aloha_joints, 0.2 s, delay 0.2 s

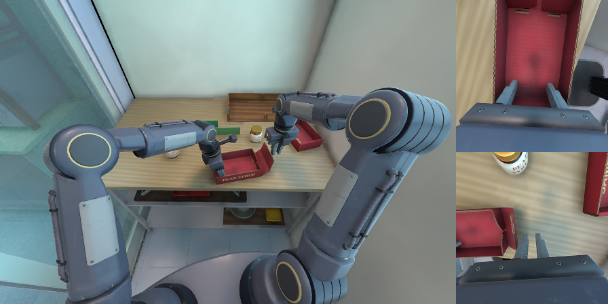R joints 0 23 -12 91 -17 64 -4, 472 -322 75, 0 0 -100, 1 -100 0, 15. L joints -19 52 19 83 -25 53 -43, 477 -92 17, 0 -25 -97, -100 2 0, 62. Torso joints 395. Base. Camera 48 -19 607, 65 -15 -74, -23 -97 0
[-0.337, 0.912, 0.335, 1.443, -0.439, 0.923, -0.752, 0.56, -0.006, 0.402, -0.202, 1.593, -0.298, 1.109, -0.063, 0.13, 0.395, 0.000, 0.000, 0.000]

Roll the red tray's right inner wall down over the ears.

[-0.339, 0.925, 0.326, 1.449, -0.447, 0.904, -0.746, 0.56, -0.002, 0.407, -0.202, 1.598, -0.283, 1.096, -0.043, 0.13, 0.394, 0.000, 0.000, 0.000]
